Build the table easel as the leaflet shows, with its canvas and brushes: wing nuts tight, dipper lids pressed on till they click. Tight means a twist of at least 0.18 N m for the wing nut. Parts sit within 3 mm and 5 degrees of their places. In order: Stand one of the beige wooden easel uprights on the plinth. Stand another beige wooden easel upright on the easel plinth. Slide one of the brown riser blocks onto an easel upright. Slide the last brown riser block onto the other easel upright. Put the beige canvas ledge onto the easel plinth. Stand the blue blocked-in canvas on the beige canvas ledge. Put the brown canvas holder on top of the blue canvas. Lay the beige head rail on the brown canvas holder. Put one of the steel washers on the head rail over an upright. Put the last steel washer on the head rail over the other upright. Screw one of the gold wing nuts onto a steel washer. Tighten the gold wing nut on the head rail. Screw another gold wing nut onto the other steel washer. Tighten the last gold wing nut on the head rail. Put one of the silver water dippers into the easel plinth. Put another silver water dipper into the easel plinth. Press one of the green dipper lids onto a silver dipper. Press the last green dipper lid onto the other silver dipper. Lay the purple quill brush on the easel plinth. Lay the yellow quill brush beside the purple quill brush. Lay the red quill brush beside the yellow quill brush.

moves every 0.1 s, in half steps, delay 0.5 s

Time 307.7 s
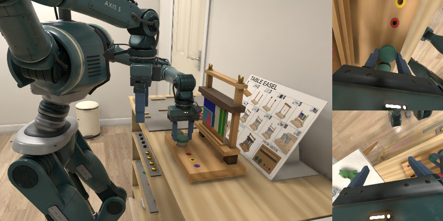C519 R490560409500600500500500600110e440487355 L521610476501600499403501475048e498557548

L500506500
L500510500
hold
hold
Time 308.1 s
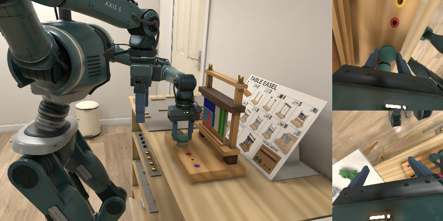C519 R490560409500600500500500600110e440487355 L521610476499600499403499475048e498557548

L499506501
L499502501
L500502500
L501502499500500500500
hold
L500504500
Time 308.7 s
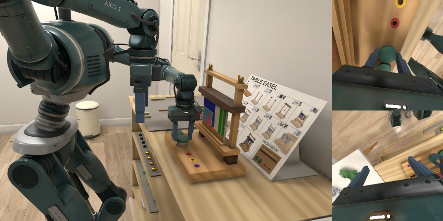C519 R490560409500600500500500600110e440487355 L521610476500600499403499475048e498557548

L500506500
L500508500
hold
hold
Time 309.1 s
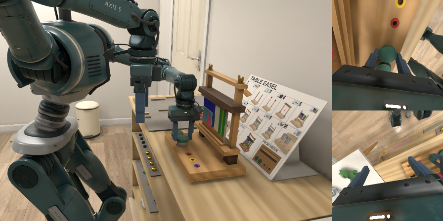C519 R490560409500600500500500600110e440487355 L522610476499600499403499475048e498557548

hold
L500502500
L500504500
L500506500
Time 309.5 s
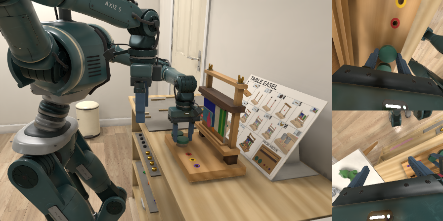C519 R490560409500600500500500600110e440487355 L522611476499600499403499475048e498557548

L500506500
L500508500
hold
L500504500
L500500500
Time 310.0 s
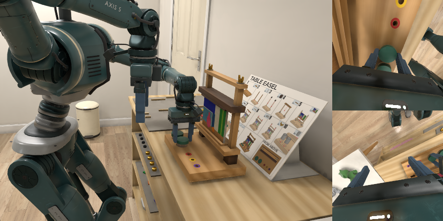C519 R490560409500600500500500600110e440487355 L522611476499600499403499475048e498557548

hold
L500498500
hold
hold
L500500500500500500514
L500500500500500500512
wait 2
L500496500
L500480500
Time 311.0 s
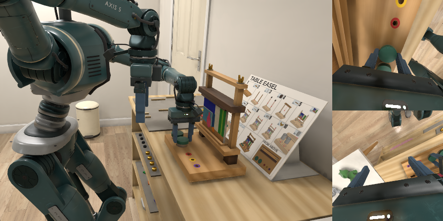C519 R490560409500600500500500600110e440487355 L521611476499600499403499475048e498557548

L500462503
L494458514
L487466529503500500500
L476470556
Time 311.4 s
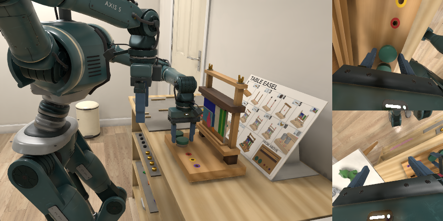C519 R490560409500600500500500600110e440487355 L521611476499600499403499475060e498557548

L466474580503500500500
L460478591503500503500
L457482594503500503500
L460484597504500501500
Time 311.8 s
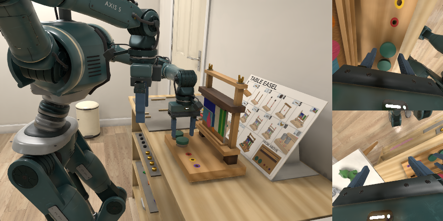C519 R490560409500600500500500600110e440487355 L521604478499600499403499475060e499554551

L464488598504500501500
L471492600504500501500
L472494601506500503500
L478496601506500503500
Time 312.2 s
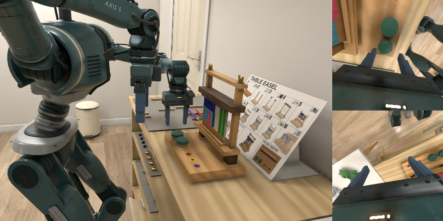C519 R490560409500600500500500600110e440487355 L513599495499600501403500475060e492551569

L482496603506500503500
L485498603504500501500
L487500599504500501500
L491502580504500501500
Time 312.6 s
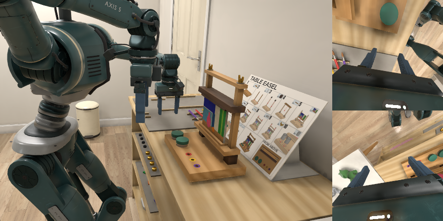C519 R490560409500600500500500600110e440487355 L506596516499600504403500475060e480548586

L495502558504500501500
L498502530
L500500508
hold
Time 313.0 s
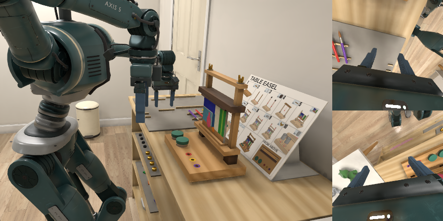C519 R490560409500600500500500600110e440487355 L502595538498600507403500475060e463543600

L500500500
hold
B501497500
L500500500 B503491500
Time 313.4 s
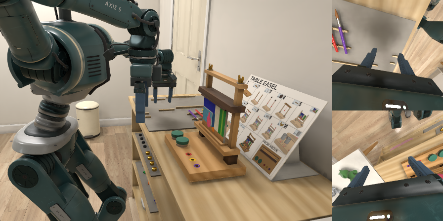C519 R490560409500600500500500600110e440487355 L501596548497600509403500475060e457541603

B505483500
B506477500
B507472500
B509469501
B510466501
B510465500
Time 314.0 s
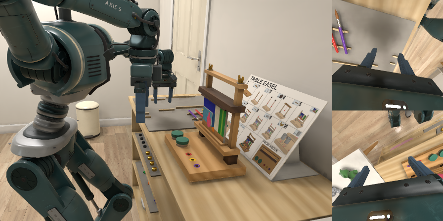C519 R491560407500600500500500600110e441487352 L502596546497600509403500475060e458541600

B509466500
B509468501
B508472501
B507476500
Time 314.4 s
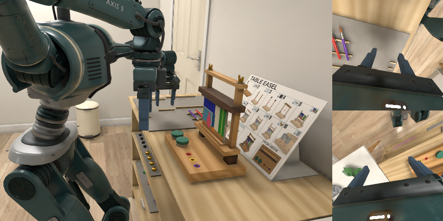C519 R494560394500600500500500600110e445487339 L505596534497600509403500474060e462541587

B505481500
B503487500
hold
hold
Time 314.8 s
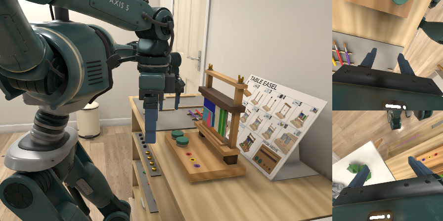C519 R499560378500600500500500600110e449487325 L510596518497600509403500474060e465541573

hold
hold
hold
hold
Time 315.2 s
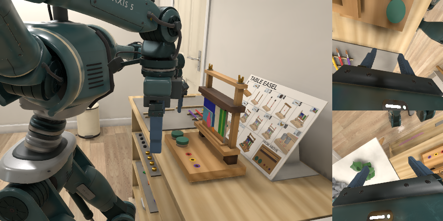C519 R501560372500600500500500600110e450487319 L511596512497600510403500474060e467541567

hold
L507500524503500500500
L514502553504500501500
L524502583508500503500
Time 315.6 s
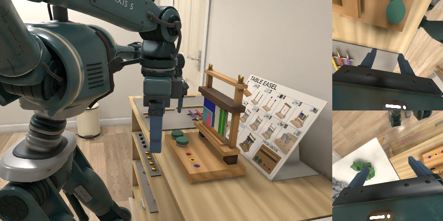C519 R500560373500600500500500600110e450487319 L511596512497600509403500474060e467541567

L532502600511500503500
L537504605515500505500
L543504606518500505500
L556506599524500505500
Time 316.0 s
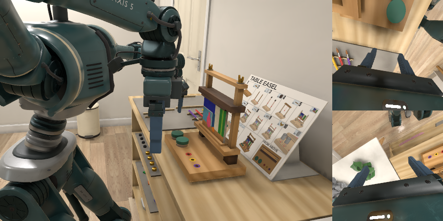C519 R500560373500600500500500600110e450487319 L512596516497599511403500474060e464541568

L569510592528500506500
L575516584532500508500
L575524578535500508500
L565534568538502508500
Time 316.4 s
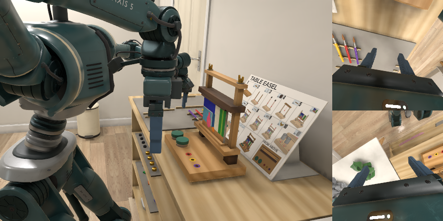C519 R500560373500600500500500600110e450487319 L521597540493598521403499474060e461539569

L550538555535502508500
L530536532528502506500
L514530514518500502500
L506518503508500500500
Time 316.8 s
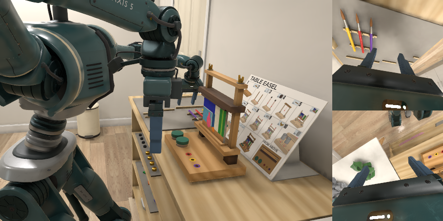C519 R500560373500600500500500600110e450487319 L534599556489592539404499474060e473543564

hold
hold
hold
hold
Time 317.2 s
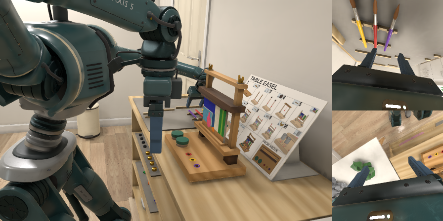C519 R500560373500600500500500600110e450487319 L542607566484580558403499474060e482547557

L500506500500500500466
L500512500
L499514499500502500500
L499514499
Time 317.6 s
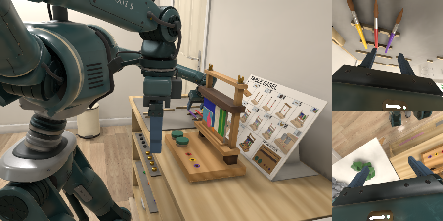C519 R500560373500600500500500600110e450487319 L543609567484579559403500474060e482548557

L500514500
L500516500
L500522500
L500530500
L501530499
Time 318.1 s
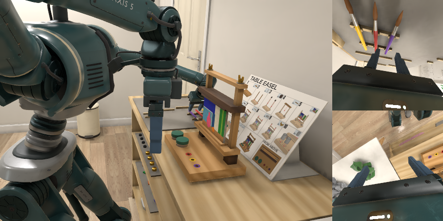C519 R500560373500600500500500600110e450487319 L543611567484579560403500475033e482549557

L500522500
L500510500
L500504500
hold
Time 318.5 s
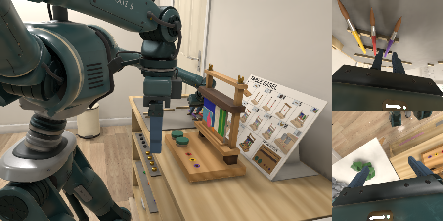C519 R500560373500600500500500600110e450487319 L543615567484579559403500475026e483551556

hold
L500500500500500500474
hold
hold
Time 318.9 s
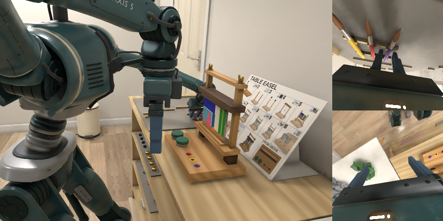C519 R500560373500600500500500600110e450487319 L543619566484579560403500475026e483552555

hold
hold
hold
L500496500
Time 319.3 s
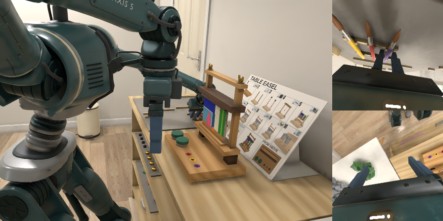C519 R500560373500600500500500600110e450487319 L543619567484579560403500475010e483552555

L500482500
L499466499499500499500
L495456489487500496500
L489454474475500494500
L481456457468500492500
L471458444465500492500
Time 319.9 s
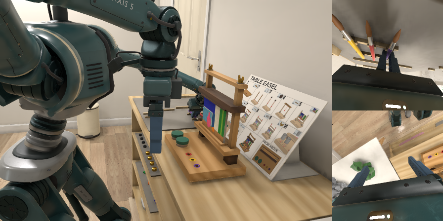C519 R500560373500600500500500600110e450487319 L543619567484579560403500475008e483551555

L463458433463500491500e456472532
L459458423463498491500
L455460416465498492500
L454462411465500492500
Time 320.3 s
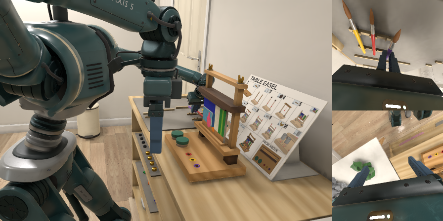C519 R500560373500600500500500600110e450487319 L541609563488586550403500475008e477546561

L454464409465500492500
L455464404465500492500
L460466400465500492500
L465468397465500492500
